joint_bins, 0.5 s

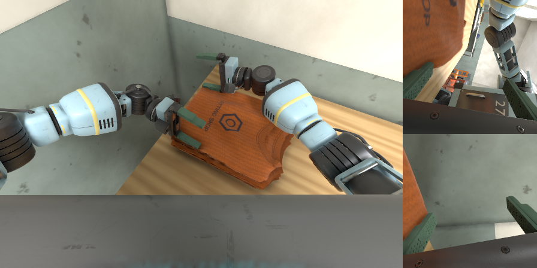R joints 68 11 -44 51 114 -40 9, 686 -8 136, 44 88 -18, 8 16 98, 110. L joints 83 28 -91 74 -20 71 -17, 420 9 138, -52 -85 -12, -6 -11 99, 110. Torso joints 467. Base. Head 0 57. Camera 143 0 572, 54 0 -84, 0 -100 0

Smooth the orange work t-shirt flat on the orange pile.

128 127 129 126 128 127 126 255 127 127 128 127 128 128 127 255 128 128 128 128 128 128
